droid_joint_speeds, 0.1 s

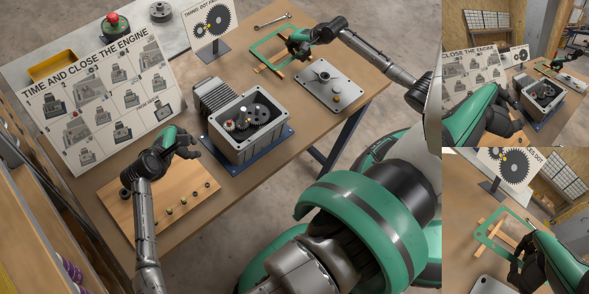R joints 23 27 -12 74 27 -57 4, 573 -331 929, -1 0 -100, 100 0 -1, 3, tips 18 33 107, 18 58 109, 7 44 67, -10 41 60, -21 40 54. L joints 28 84 -42 113 118 -41 0, 406 227 1120, -22 -58 -79, -94 34 1, 10, tips 15 -29 125, 15 -64 126, 7 -43 74, -10 -40 66, -21 -39 59. Torso joints 437. Base. Camera 5 471 1926, 39 -32 -87, -63 -78 0

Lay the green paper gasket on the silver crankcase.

[-0.01, 0.01, 0.01, 0.03, 0.00, -0.02, 0.01, 1.00, 0.000, 0.000, 0.000, 0.000, 0.000, 0.000, 0.000, 0.000, 0.000, 0.000, 0.000, 0.000, 0.000, 0.000, 0.000, 0.00, 0.00, 0.00, 0.00, 0.00, 0.00, 0.00, 0.90, 0.000, 0.000, 0.000, 0.000, 0.000, 0.000, 0.000, 0.000, 0.000, 0.000, 0.000, 0.000, 0.000, 0.000, 0.000, 0.000, 0.000, 0.000, 0.00]
